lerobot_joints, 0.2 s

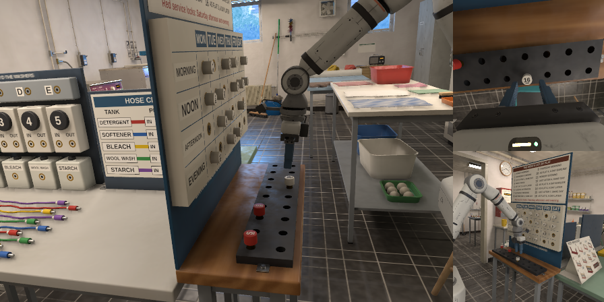R joints -6 22 109 -2 43 0, 570 46 949, 10 -1 -99, 11 -99 2, 44. Torso joints 462. Camera 400 917 1249, 36 -89 -28, -93 -36 -7
{"j1.pos": -5.7, "j2.pos": 22.4, "j3.pos": 109.1, "j4.pos": -1.8, "j5.pos": 42.8, "j6.pos": 0.5, "grip.pos": 40, "t1.pos": 462.1}

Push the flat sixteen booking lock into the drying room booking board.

{"j1.pos": -5.5, "j2.pos": 25.6, "j3.pos": 106.2, "j4.pos": 0.0, "j5.pos": 47.4, "j6.pos": -1.3, "grip.pos": 40, "t1.pos": 462.1}
